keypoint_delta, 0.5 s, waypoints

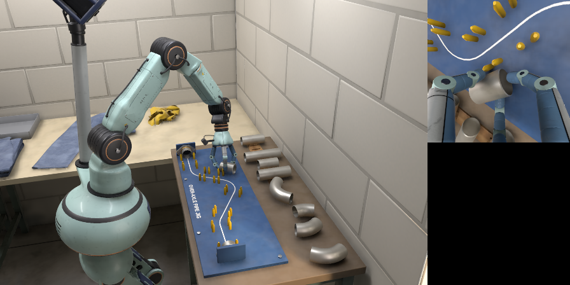R 9 835 1389, 4 92 -39, -9 39 91, 43, tips 0 -33 146, 20 11 144, -27 18 146. Base. Camera 861, -2 46 89, 100 4 0

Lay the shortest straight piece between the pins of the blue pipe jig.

R497469495502514530506493488t500514496i490495496m512485494
